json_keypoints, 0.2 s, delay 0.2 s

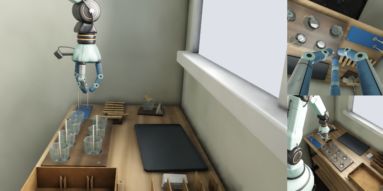R 347 145 144, 0 -1 -100, 19 98 -1, 15, tips 0 -15 147, 14 8 146, -13 8 147. Base. Camera 475 -847 390, 6 96 -26, 100 -5 4
{"arm": {"points": [346.8, 146.3, 264.0, 343.4, 128.1, 144.1, 350.1, 162.3, 143.8], "thumb": [0.0, -15.3, 146.6], "index": [13.5, 7.8, 146.5], "middle": [-13.4, 7.7, 147.0]}, "base": [0.0, 0.0, 0.000]}

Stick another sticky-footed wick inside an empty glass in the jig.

{"arm": {"points": [318.7, 233.5, 252.9, 312.7, 216.8, 132.9, 323.6, 250.1, 132.9], "thumb": [0.0, -15.8, 146.5], "index": [14.0, 8.1, 146.4], "middle": [-13.3, 7.6, 147.0]}}
